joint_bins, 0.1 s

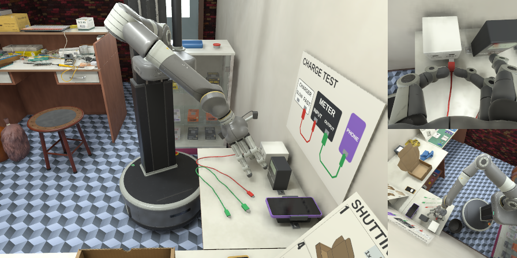R joints 40 69 54 106 111 -16 -92, 678 161 51, 35 51 -79, 84 -54 3, 8, tips 0 -18 158, 30 92 177, 0 13 161, -30 105 172. Torso joints 803. Base. Camera 1293 -398 644, -77 37 -52, 44 90 0

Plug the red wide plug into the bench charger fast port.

128 128 128 128 128 128 127 0 128 128 128 128 129 127 128 128 128 128 128 128 128 128 128 128
